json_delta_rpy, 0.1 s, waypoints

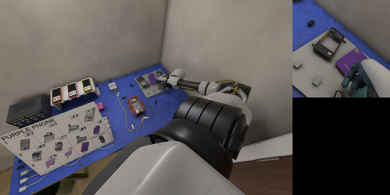R 351 -550 32, 2 8 -100, 98 -19 0, 12, tips 18 28 106, 18 66 107, 7 43 74, -10 40 66, -21 39 59. Base. Head -47 55. Camera 41 -59 717, 39 -41 -82, -73 -68 0

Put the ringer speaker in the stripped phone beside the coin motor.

{"arm": {"position": {"x": 1.5, "y": -4.1, "z": -9.3}, "thumb": {"thumb_x": -0.1, "thumb_y": -0.2, "thumb_z": 0.0}, "index": {"index_x": -0.4, "index_y": -0.3, "index_z": -0.2}, "middle": {"middle_x": 0.0, "middle_y": 0.0, "middle_z": 0.1}, "ring": {"ring_x": -0.1, "ring_y": 0.2, "ring_z": -0.2}, "little": {"little_x": 0.2, "little_y": 0.0, "little_z": 0.0}}, "base": {"forward": 0.0, "left": -0.6, "turn_left": 0.0}}
